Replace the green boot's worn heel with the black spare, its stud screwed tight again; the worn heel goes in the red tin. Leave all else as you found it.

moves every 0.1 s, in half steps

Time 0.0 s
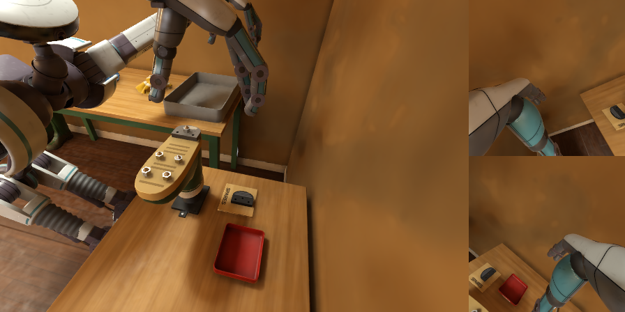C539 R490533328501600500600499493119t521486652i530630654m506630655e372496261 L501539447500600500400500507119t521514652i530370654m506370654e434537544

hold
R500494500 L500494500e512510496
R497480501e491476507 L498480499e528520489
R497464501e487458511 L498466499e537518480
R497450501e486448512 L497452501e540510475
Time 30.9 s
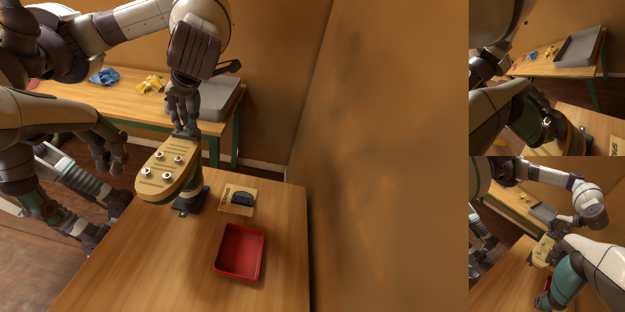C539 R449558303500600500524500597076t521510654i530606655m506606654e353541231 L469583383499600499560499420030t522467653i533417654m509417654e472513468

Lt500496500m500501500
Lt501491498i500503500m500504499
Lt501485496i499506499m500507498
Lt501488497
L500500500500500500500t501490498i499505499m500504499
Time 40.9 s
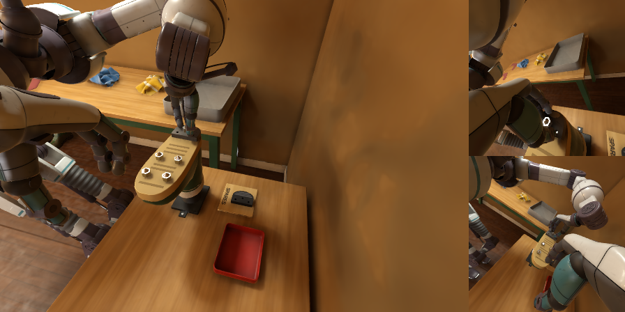C539 R450559303500600500524500597076t521510654i530606655m506606654e353541231 L469583384500600500546500411030t522467653i533417654m509417654e470509465

Lt500495500i500505500m500505500
hold
Lt500496500i500505500m500505500
Lt500496500i500505500m500505500
Li500505500m500505500
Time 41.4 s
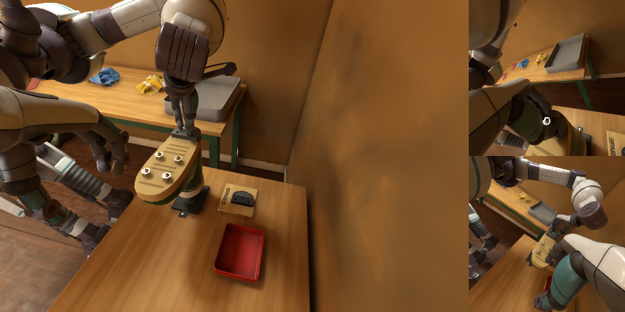C539 R450559303500600500524500597076t521510654i530606655m506606654e353541231 L469583384500600500546500411018t522462653i533423655m509423654e470509465

L500500500t500501500i500505500m500505500
Li500505500m500505500
Li500505500m500505500
Li500506500m499500500
Lt500495499i500502499m499502499
Lt501489498i499503498m499504498
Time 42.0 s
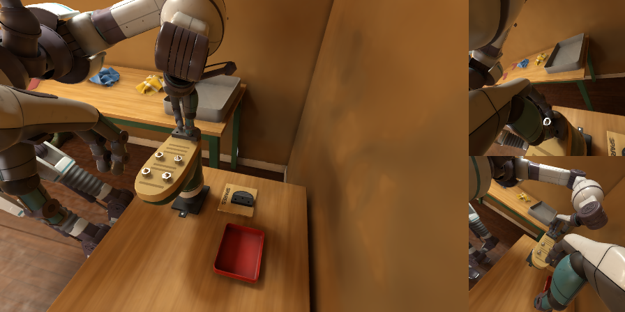C539 R450559303500600500524500597076t521510654i530606655m506606654e353541231 L469583384500600500546500411013t522463653i534430655m509428655e470509465

Lt501484496i499505497m500507497
Lt501490497i499504498m500504498
L500500500500496500500t500490497i499506498m500505498
L500500500500480500500e498496503
L500500500498460499500
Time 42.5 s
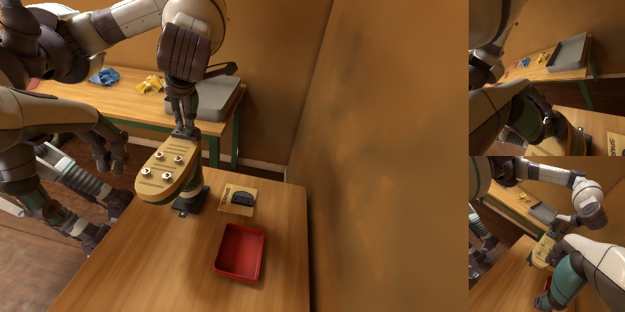C539 R450559303500600500524500597076t521510654i530606655m506606654e353541231 L469583384500600500552500414010t521460653i534430654m509429654e470509465

L499500502498430499500m499506498e496496530
L501502503499404502500m499507497e495500548
L502502501499394502500t502488497i499506498e491498562
L502502501497392501500t502486497m500508497e486500578
L500500500497392501500t502485496i499506498e488524598
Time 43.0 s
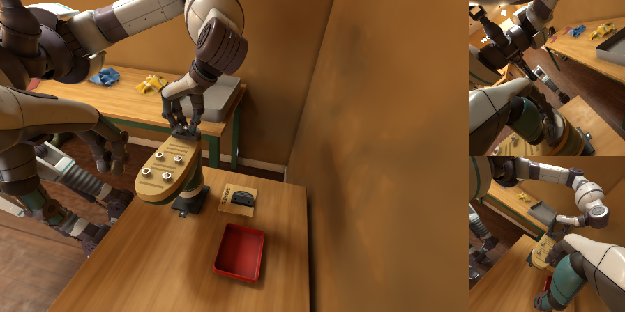C539 R450559303500600500524500597076t521510654i530606655m506606654e353542231 L469583384501600501598499479010t521460653i534431654m509429654e468507478

L502502501497392501500t502486496m500508496e486538608
L502502501497392501500e478536615
L499502502496390500500e462508610
L499502502496390500500e446476605
L500502500496394500500e439452587
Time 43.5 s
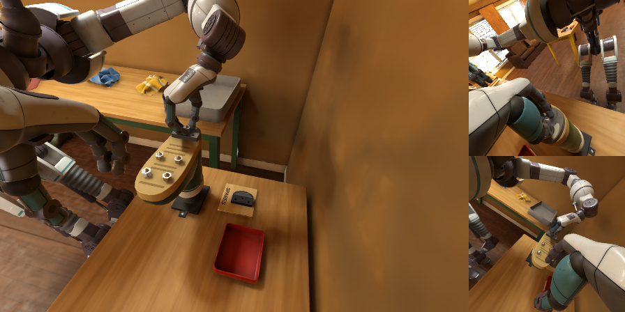C539 R450559303500600500524500597076t521510654i530606655m506606654e353542231 L469583384500600502570498571009t522460653i534431654m510429654e460509504

L500502500496402500500e434430563
L499502502496410500500
L499500502497420498500e432402515
L500502500497432498500e439406496
L500502500498440499500e446412481
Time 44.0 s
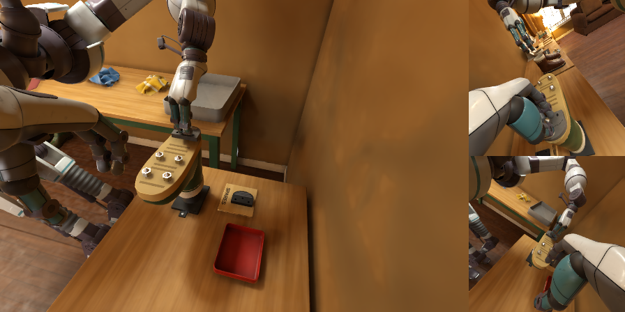C539 R450559303500600500524500597076t521510654i530606655m506606654e353541231 L469583384499600501505499600010t522460653i534431654m510429654e444487511

L500502500499442497500e446410465
L500502500499450497500e457430470
L499500502499458497500e478466487
L501502503500460500500e493488496
L502502501500462500500e499494495
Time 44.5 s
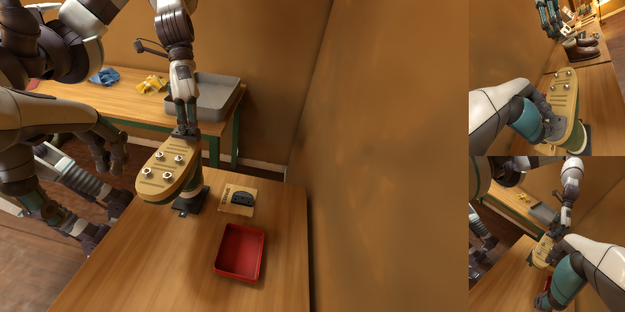C539 R449559303500600500524500597076t521510654i530606655m506606654e353541231 L469583384499600500460500592009t521460653i534431654m510429654e436474506

L502502501501462498500e501498494
L500502500501456498500e512512500
L500500500499442497500e531536502
L502500501499430497500e549550497
L502500501501422498500e557548471
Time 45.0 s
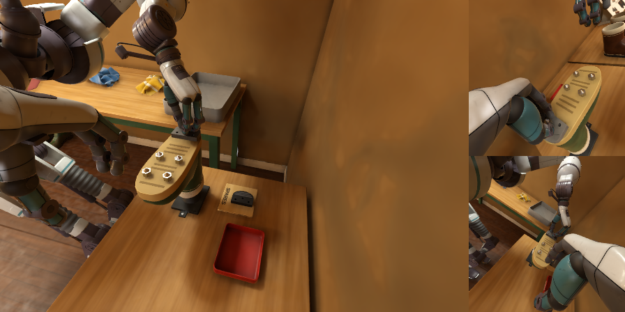C539 R450558303500600500524500597076t521510654i530606655m506606654e353541231 L469583384499600500420500560010t522460653i534431654m510429654e442480506

L502500501501412498500
L501500498501404498500e546502408
L499500497501400498500e567540405
L500502500503398499500e572556403
L502502501502394501500
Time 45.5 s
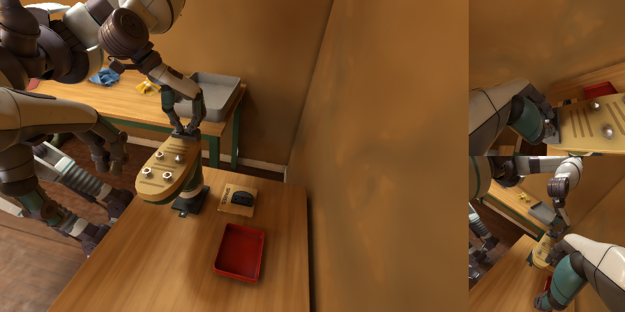C539 R449559303500600500524500597076t521510654i530606655m506606654e353541231 L469583384500600498401500487009t522460653i534431654m509429654e457489487

L500500500503392502500e524496386
L497500498504392500500t502485496m499508497e511486392
L498500499504400500500e497476407
L500500500503424502500
L500500500502448501500
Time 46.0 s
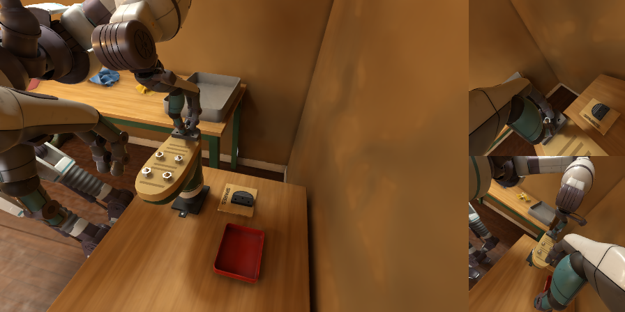C539 R450559303500600500524500597076t521510654i530606655m506606654e353541231 L469583384501600499456500410009t522460653i534431654m509429654e459487464

L500502500502460501500e494488471
L498502499501462503500e466448456
L497502498501462503500e431406436
L498500499500470500500e430412437
L498498499500484500500
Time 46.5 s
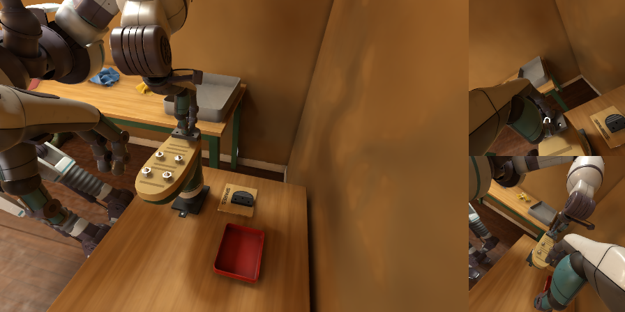C539 R450559303500600500524500597076t521510654i530606655m506606654e353541231 L469583384500600500489500401009t523460653i534431654m509429654e449472452

L500500500e490488489
hold
Lt501489497i498506498m499508496
Lt500494498i499503499m500504498
L501500498t500499500i500501500m500501500
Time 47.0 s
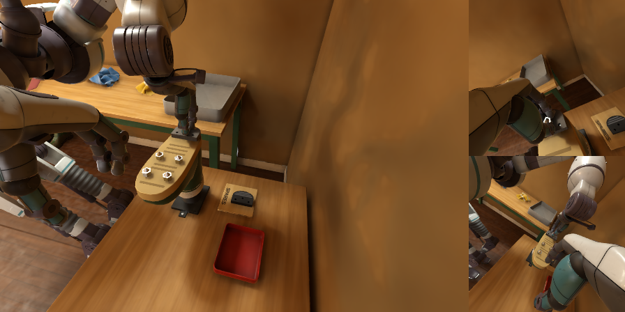C539 R450559303500600500524500597076t521510654i530606655m506606654e353541231 L469583384500600500491500400010t523460653i534430654m509429654e448471450

L501498498500502500500t500500499i500499500m500499500
Lt500501500i500499500m500499500
L500500500500502500500i500499500m500499500
L500500500500506500500t500501500i500499500m500499500e508510510
L500500500500516500500t500504500i500495500m500495500e521524524
